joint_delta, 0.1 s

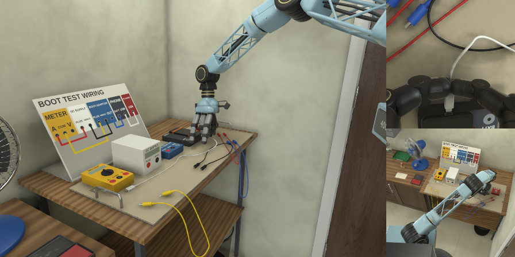R joints 52 66 20 68 -14 60 -107, 666 -494 40, -8 21 -97, 29 94 18, 0, tips 0 -12 157, 30 94 177, 0 8 160, -30 95 177. Torso joints 597. Base. Camera 449 605 452, 24 -92 -32, -97 -26 0

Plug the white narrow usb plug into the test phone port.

R496501498497495501498500t500514491i500500500m500478485r500500500 B500500500
